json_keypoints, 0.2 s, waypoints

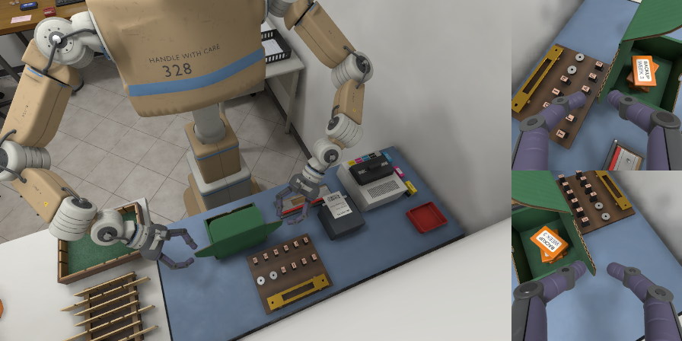R 462 -213 179, 36 59 -72, 85 -52 0, 22, tips 0 -20 146, 0 19 146. L 479 85 180, 29 -63 -72, -91 -41 0, 23, tips 0 20 145, 0 -20 146. Base. Camera 712 -122 941, -47 22 -85, 42 91 0
{"right": {"points": [418.5, -283.9, 264.7, 444.2, -201.5, 178.7, 480.3, -223.6, 178.7], "thumb": [0.0, -19.9, 145.6], "index": [0.0, 19.0, 146.4]}, "left": {"points": [444.8, 161.2, 266.6, 459.4, 76.3, 180.3, 498.7, 94.0, 180.3], "thumb": [0.0, 20.2, 145.5], "index": [0.0, -19.5, 146.1]}, "base": [0.0, 0.0, 0.000]}

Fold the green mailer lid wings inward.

{"right": {"points": [419.0, -276.0, 252.1, 448.2, -195.8, 166.1, 477.4, -213.7, 166.1], "thumb": [0.0, -14.9, 144.6], "index": [0.0, 11.0, 144.4]}, "left": {"points": [444.8, 151.2, 254.0, 462.6, 67.6, 167.8, 496.0, 82.7, 167.8], "thumb": [0.0, 16.2, 144.5], "index": [0.0, -13.5, 144.1]}}
